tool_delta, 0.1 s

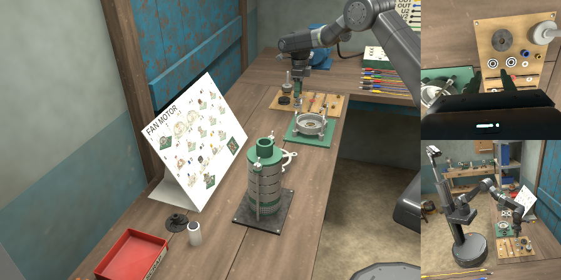R 319 641 1274, 0 100 -1, 41 1 91, 44. Base. Camera 726, -5 56 83, 100 9 0

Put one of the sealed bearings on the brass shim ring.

R503507525499501500500
